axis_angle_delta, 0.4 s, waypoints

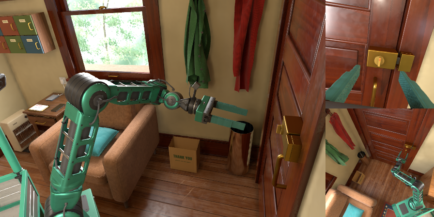R 946 -194 1185, 65 -74 -17, -75 -66 0, 88. Camera 401 -720 1665, 34 80 -50, 89 -44 -9

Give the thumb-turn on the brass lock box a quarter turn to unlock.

position: 5.7 -6.5 -2.5; rotation: -0.70 -0.64 0.31 9.1; gripper: 2.8
